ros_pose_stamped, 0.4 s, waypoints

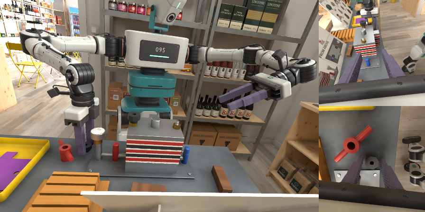R 452 -315 881, 0 0 -100, -94 34 0, 48. L 542 140 1095, -15 -85 -50, -98 18 0, 56. Base. Camera 955 -232 1265, -87 29 -39, 26 96 12
right_pose: {position: {x: 0.4517, y: -0.3154, z: 0.8807}, orientation: {x: -0.573, y: 0.819, z: 0.001, w: 0.003}}
right_gripper: {position: 0.0484}
left_pose: {position: {x: 0.5416, y: 0.1396, z: 1.0948}, orientation: {x: 0.554, y: -0.665, z: 0.322, w: 0.383}}
left_gripper: {position: 0.0557}
base: {forward: 0.0000, left: 0.0000, turn_left: 0.000}

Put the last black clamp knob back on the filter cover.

right_pose: {position: {x: 0.4515, y: -0.3154, z: 0.8807}, orientation: {x: -0.573, y: 0.819, z: 0.000, w: 0.004}}
right_gripper: {position: 0.0006}
left_pose: {position: {x: 0.5415, y: 0.1396, z: 1.0949}, orientation: {x: 0.554, y: -0.665, z: 0.322, w: 0.383}}
